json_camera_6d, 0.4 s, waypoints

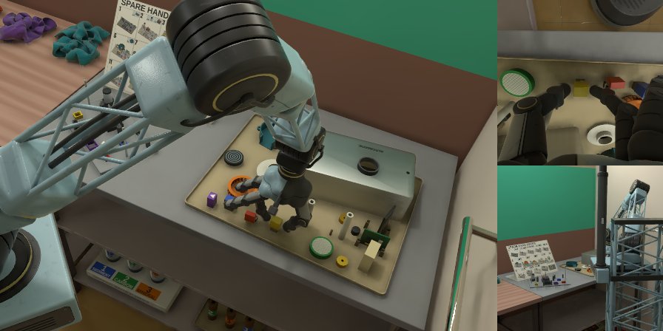R 71 133 1180, -12 68 72, -88 -41 23, 34, tips 0 -30 176, 30 122 159, 0 28 178, -30 125 157. Base. Camera 1823, 9 -69 -72
{"arm": {"position": [0.071, 0.133, 1.180], "rotation": [-0.451, 0.612, -0.650, -0.884, -0.406, 0.230], "gripper": 0.034, "thumb": [0.000, -0.030, 0.176], "index": [0.030, 0.122, 0.159], "middle": [0.000, 0.028, 0.178], "ring": [-0.030, 0.125, 0.157]}, "base": [0.000, 0.000, 0.000]}

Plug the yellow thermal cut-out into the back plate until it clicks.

{"arm": {"position": [0.071, 0.132, 1.180], "rotation": [-0.451, 0.613, -0.649, -0.884, -0.406, 0.231], "gripper": 0.008, "thumb": [0.000, -0.021, 0.176], "index": [0.030, 0.125, 0.156], "middle": [0.000, 0.019, 0.178], "ring": [-0.030, 0.125, 0.157]}, "base": [0.000, 0.000, 0.000]}
